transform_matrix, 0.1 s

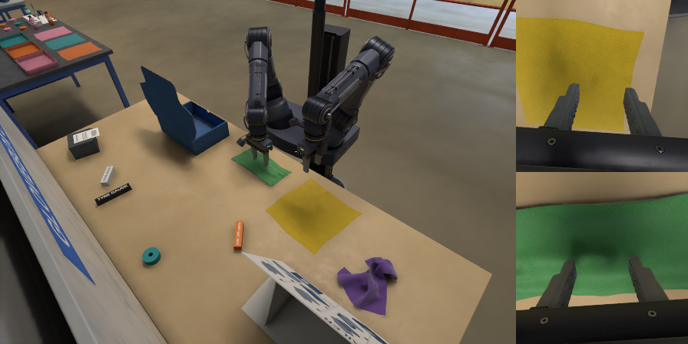R 407 20 832, -1 1 -100, -11 -99 -1, 58. L 431 283 966, -1 0 -100, -99 17 0, 49. Base. Camera 1095 649 1675, -52 -49 -70, -64 77 -6
right matrix: 0.994 -0.110 -0.006 0.407 -0.110 -0.994 0.006 0.020 -0.006 -0.005 -1.000 0.832; gripper: 0.058
left matrix: -0.170 -0.985 -0.005 0.431 -0.985 0.170 -0.003 0.283 0.004 0.005 -1.000 0.966; gripper: 0.049
base: 0.000 0.000 0.000

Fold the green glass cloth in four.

right matrix: 0.994 -0.110 -0.004 0.411 -0.110 -0.994 0.006 0.020 -0.005 -0.006 -1.000 0.820; gripper: 0.050
left matrix: -0.170 -0.985 -0.006 0.431 -0.985 0.170 -0.003 0.283 0.004 0.005 -1.000 0.966
